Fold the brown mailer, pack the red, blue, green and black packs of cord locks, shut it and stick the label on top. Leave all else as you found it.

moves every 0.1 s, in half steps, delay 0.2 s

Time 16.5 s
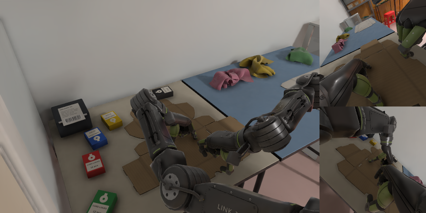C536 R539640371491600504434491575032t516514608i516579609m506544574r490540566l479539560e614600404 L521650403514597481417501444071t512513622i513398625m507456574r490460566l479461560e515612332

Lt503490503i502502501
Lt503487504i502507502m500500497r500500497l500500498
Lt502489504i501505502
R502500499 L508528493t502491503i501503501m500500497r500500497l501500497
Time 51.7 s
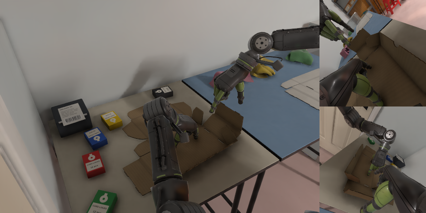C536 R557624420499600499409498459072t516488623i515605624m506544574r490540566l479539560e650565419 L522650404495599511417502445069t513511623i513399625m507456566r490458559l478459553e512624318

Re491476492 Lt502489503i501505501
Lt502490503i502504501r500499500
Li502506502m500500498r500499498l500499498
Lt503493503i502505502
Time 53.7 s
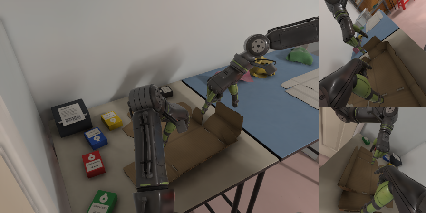C536 R548621412499600499404498471072t516488623i515605624m506544574r490540566l479539560e645554415 L513628390494599513430505429060t515504625i515401626m506456574r490460566l479461559e503619308

R457560463500510500500e443526490 L499500471509464495500
R473582481e464564511 L499500471509466495500t500499500
R489592493e479580519 L499498471509466495500t500497501i499495499
R497588497e486578517 L499498471507464496500t500490501i499500500m500500498r500500499l500500499
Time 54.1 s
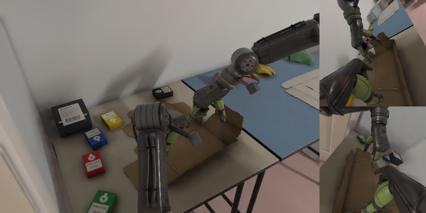C536 R536630402500600500402500482072t516488623i515605624m506544574r490540566l479539560e631550409 L512628384495598518451513414055t515501624i515406627m506456574r490460566l479461559e503625296

R502574499e491568513 L499498469507464496500t500499500i500497498m501500500r500500501l501500500
R502558499e497556509 L499498469509466495500i500498499m500500501r500500501
R504544499 L499498469509466495500m500500501l500500501
R502532501 L499498471509464495500t500501500i500499499
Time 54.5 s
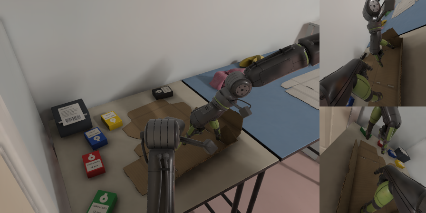C536 R535649402499600500402499482072t516488623i515605624m506544574r490540566l479539560e627568413 L511628377493597523479521405052t515498625i515406627m506456574r490460566l479461559e506630283

R504524501t499501501 L499498471509464495500t500495500i500496499r500500499
R507526502t499503501 L498500473507466496500t500499500i500491498r500500499
R507526502i500501500 L498502473507466496500i500499498
Rt499505502 L498502473508464493500t500488500i500507501m500500498r500500499l500500498
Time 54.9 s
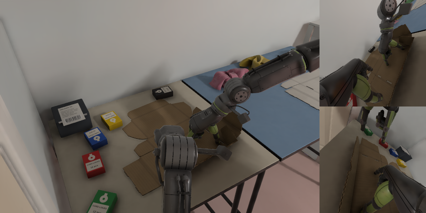C536 R534651401499600500402499483074t515485622i515605624m506544574r490540566l479539560e627571413 L510628371491596527502527404050t515497625i515407627m506456574r490460566l478461560e508634277

L498502473508464493500t500499500i500502499m500501500r500500501l501500500
Rt499506502i500502499 L498502473507466496500i500500499m500500501r500500501
Rt499506502 L498512480505472496500i500498499m500500501l500500501
Rt499507502 L500526485503478497500i500502500
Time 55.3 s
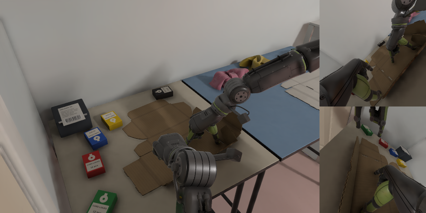C536 R534651401499600500402499483074t515485622i515605624m506544574r490540566l479539560e626571413 L509628365488595530529532410045t515492625i515408626m506457574r490460566l479461559e514638271

L502546493502486499500t500491500i500508501m500500499r500500499l500500499
Rt499508502i500504498 L502560501t500501500i500499500l500500499
Ri501504498 L502558506t500498500i500501500
Rt500509502 L502542506500500500500t500493500i500506500m500500498r500500498l500500498
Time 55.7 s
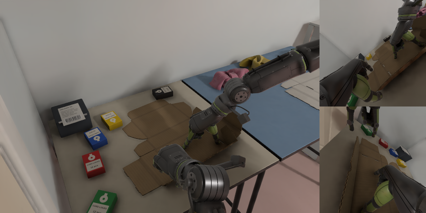C536 R534651401499600500402499483074t515485622i515604624m506544574r490540566l479539560e626571413 L509635362485594531542534416043t515492625i515412626m506456574r490460566l479461559e521643266

Ri501504498 L501524504t501485499i501515500m500500497r500500497l501500497
Rt500510503 Lt500505500i500496499m500500499r500500499l501500500
Rt499509502i500504498 Lt500511500i500492499m500500503r500500502l500500502
Rt499508502 Lm500500503l500500502
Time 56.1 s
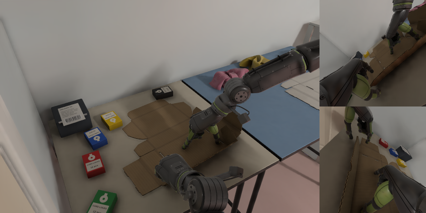C536 R535651401499600500402499483073t515486622i515605624m506544574r490540566l479539560e626571413 L510643362485594531542535416030t515484624i516420626m506456571r490460563l479461557e527645262

Rt499507501
Ll500500501
Ri501504499
L498502507
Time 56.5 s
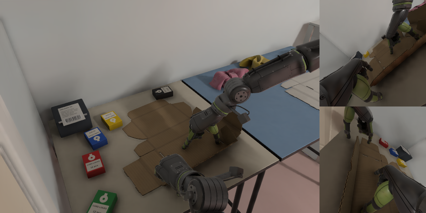C536 R535651401500600500402500483073t515486622i515605624m506544574r490540566l479539560e626571413 L510643362485594531542535416048t515496625i515410625m506456574r490460565l479461559e527645262

hold
Rt498506501
hold
hold
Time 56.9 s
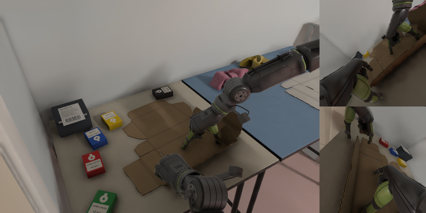C536 R535651401500600500401500483074t515486622i515607623m506544574r490540566l479539560e626571413 L510643363485594531542535416048t515497625i515410625m506456574r490460566l479461560e527646262

Ri500501499
Ri500501500
L497500505
R505528503i500500501 L493496511
R505530503 L488492521
L479486534
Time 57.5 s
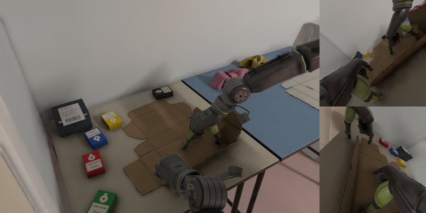C536 R535651401500600500402500483074t515486622i515607623m506544574r490540566l479539560e626571413 L509643363485594531542535416048t515497625i515410625m506456574r490460566l479461560e526645262

R505532503i501500500 L472482546499502498500
L470482553500504494500
L473486556501504491500
L482490558503504489500
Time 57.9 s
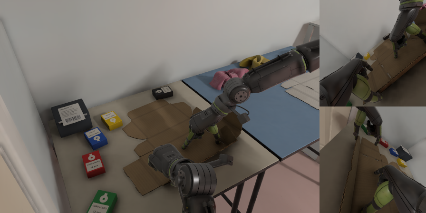C536 R535651401500600501401500483074t515486622i515606624m506544574r490540566l479539560e626571413 L505640370486594531541534415049t515497625i515410625m506456574r490460566l479461560e522645270

L494492561503506489500
L511494557500502487500t501498500
L526498551496494487500
L538502534492486488500t501497500
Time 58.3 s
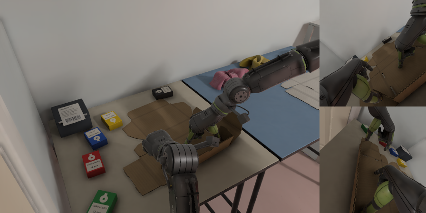C536 R535651401500600500401500483074t515485621i515606624m506544574r490540566l479539560e626571413 L504638384496595532541531414050t514498624i515410625m506456574r490460566l479461560e519643285

L544502520490480488500
L544506505489478491500t502498500
L540508494489480493500
Rt497507502 L534512488490486495500
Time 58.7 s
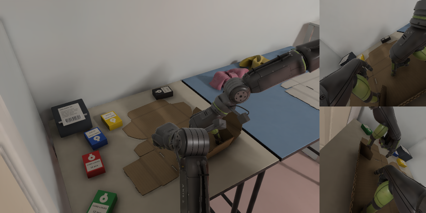C536 R535651401500600500401500483074t515485621i515606624m506544574r490540566l479539560e626571413 L511638388500596526552522418048t514496624i515410625m506456574r490460566l479461560e522644294

L526512488492490494500t502501500
L515506493
Ri500501500 L504498499498498499500
L494482506t501502500
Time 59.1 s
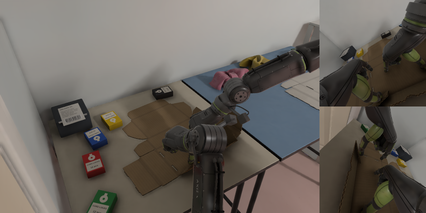C536 R534651401499600500401499483075t515484621i515605624m506544574r490540566l479539560e626571413 L518640385502598521561515422046t515495624i515410625m506456574r490460566l479461560e526646298

L487464512502500501500
L491454505506504505500t500503500
L501452491507508508500
Rt497507501 L513466475510514514500
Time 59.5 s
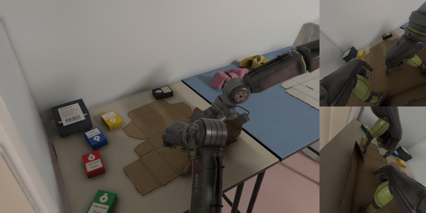C536 R535651401499600500401499483074t515485622i515606624m506544574r490540566l479539560e626571413 L517635386501598521561516422047t516496624i515410625m506456574r490460566l479461560e525644301

L524486461514520517500t499500500
L527502458514524517500
L526514463513522515500
L518532476510516512500
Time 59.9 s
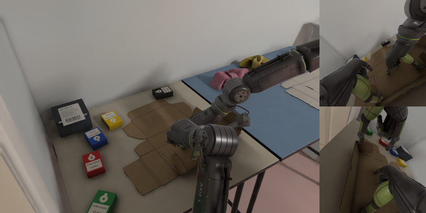C536 R535651401500600500401500483074t515486622i515607623m506544574r490540566l479539560e626571413 L520629380494595530549529418049t516497624i515410625m506456574r490460566l479461560e523644296

Ri500499500 L508546491506510506500
L493540511
Ri501498500 L482524524
Ri501498501 L477504534
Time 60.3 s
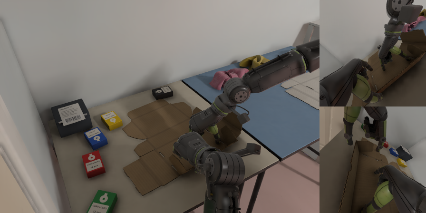C536 R535651401500600500401500483074t515486622i515607623m506544574r490540566l479539560e626571413 L523636375491592537538538416049t515497624i515410625m506456574r490460566l479461560e526648279

Rt498507502i501497501 L476492537
Ri501496501 Lt500499500
Ri501495502 L495500506t500498500
Rt498508502i501494502 L506504492
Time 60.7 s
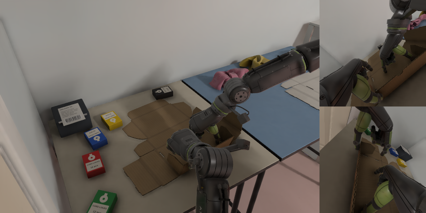C536 R534651401499600500401499483075t515485621i515606623m506544574r490540566l479539560e626571413 L519636381491592537538538416050t515499624i515410625m506456574r490460566l479461560e525647282

Ri501492502 L510506486t500498500
Ri501491502 L508504491
Rt497508501i501490503
Ri501488504
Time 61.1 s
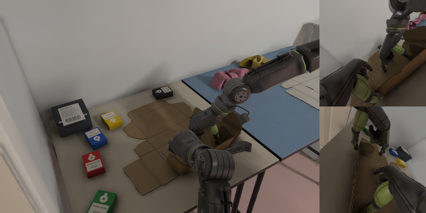C536 R534651401499600500401499483075t515485622i515606623m506544574r490540566l479539560e626571413 L520637379491592537538538416048t515497624i515410625m506456574r490460566l479461560e525647281

Ri501486504 Lt500501500
Rt495508501
Rt496508501
Rt497509502
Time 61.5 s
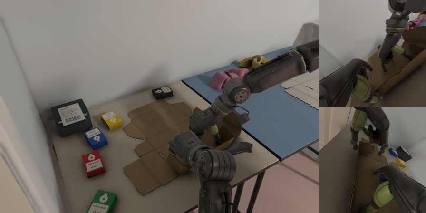C536 R534651401499600500401499483075t515484621i515605624m506544574r490540566l479539560e626571413 L521637379491592537538538416049t515497624i515410625m506456574r490460566l479461560e525647281

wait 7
Rt496509502
hold
hold
hold
hold
Ri500487503
hold
hold
hold
Ri501487503
Rt497509501
hold
hold
Rt496510502
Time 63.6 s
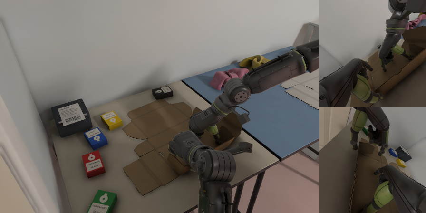C536 R534651401498600500401498483075t515484621i515604624m506544574r490540566l479539560e626571413 L520637379491592537538538416049t515497624i515410625m506456574r490460566l479461560e525647281

Rt497510502
hold
Rt498510502 L499496502
R509536503i501487503 L496480499
Re504530505 L491462499
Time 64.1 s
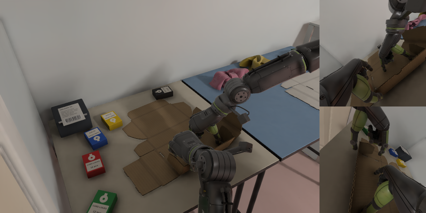C536 R534651401498600500401498483075t515484621i515604624m506544574r490540566l479539560e626571413 L520637379491592537538538416049t515497624i515410625m506456574r490460566l479461560e525647281

R509538503t498511503 L485450498498504501500
R509540503 L480450502496512501500t500498500i500501500
Re503526503 L475470506492522502500t500493500i500506500m500500499r500500499l500500499
Rt498512503 L472492511490530503500t500499500i500500499r499500500
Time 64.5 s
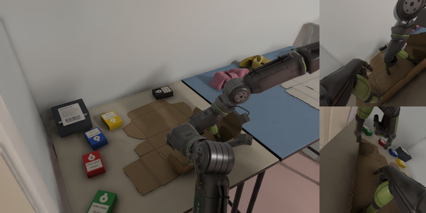C536 R534651401498600500401498483075t515483621i515604624m506544574r490540566l479539560e627572413 L518628378491592537536538415049t515498624i515410625m506456574r490460566l479461560e521645284

L471506513490534503500t500500499i500499499m500500501r500500501l501500500
L469510516490536503500t500496500i500503500m501500500r500499500l501500500
R509540503t498511502 L469512516490536503500t500500498i500502495m500500501r500500501
L471510515490536503500t500497498i500503499
